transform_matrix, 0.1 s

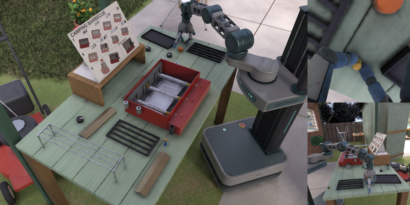R 262 -651 21, 0 1 -100, 51 -86 -1, 11, tips 0 -15 157, 115 0 146, 0 14 157, -114 0 146. Base. Camera 951 957 1167, -19 -67 -72, -96 28 -1
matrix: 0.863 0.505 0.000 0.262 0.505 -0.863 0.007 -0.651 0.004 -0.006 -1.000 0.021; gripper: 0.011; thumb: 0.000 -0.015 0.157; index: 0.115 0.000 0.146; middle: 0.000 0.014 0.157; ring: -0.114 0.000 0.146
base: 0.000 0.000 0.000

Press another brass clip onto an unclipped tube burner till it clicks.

matrix: 0.861 0.509 0.000 0.262 0.509 -0.861 0.007 -0.651 0.004 -0.006 -1.000 0.029; gripper: 0.000; thumb: 0.000 -0.010 0.154; index: 0.108 0.000 0.151; middle: 0.000 0.007 0.153; ring: -0.107 0.000 0.151
